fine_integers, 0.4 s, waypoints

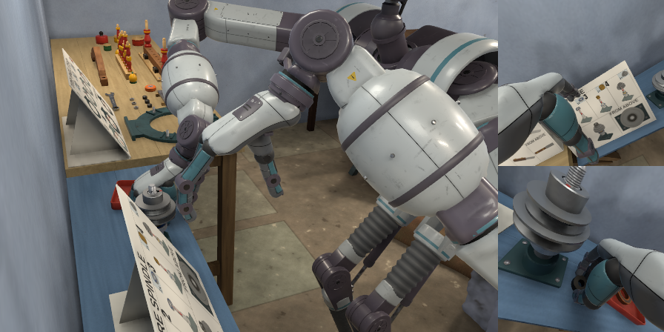R 675 -114 21, 1 -1 -100, 98 -19 1, 29, tips 22 32 153, 33 82 154, 8 82 154. L 628 298 333, 0 0 -100, -100 0 0, 119, tips 22 14 152, 30 -130 154, 6 -130 154. Base. Camera 841 833 703, -36 -80 -48, -92 39 4
67471,-11352,2067,24131,19936,-16,2933,2157,3247,15256,3347,8228,15438,815,8211,15420,62790,29756,33342,-22186,22203,50,11900,2154,1365,15191,2990,-12961,15359,581,-13012,15448,0,0,0

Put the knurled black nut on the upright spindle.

67468,-11362,4369,24131,19933,-18,1479,2369,5691,14553,3158,6957,15077,783,6964,15002,62789,29777,33346,-22185,22202,48,11900,2155,1365,15191,2990,-12961,15359,581,-13011,15448,-3,2,0
